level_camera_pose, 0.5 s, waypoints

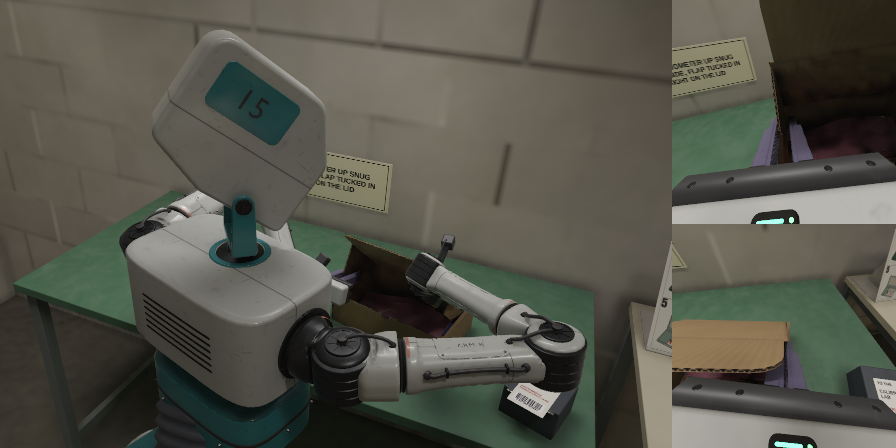R 311 736 1054, 43 65 62, 77 9 -63, 2. L 88 793 1223, 54 26 80, 83 0 -56, 18. Camera 901, 2 47 88, 100 -5 0
R578684514543565562577509437002 L522698556554526580583500444018

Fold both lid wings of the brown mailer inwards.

R577685514542566562577509437005 L522698556554526580583500444000
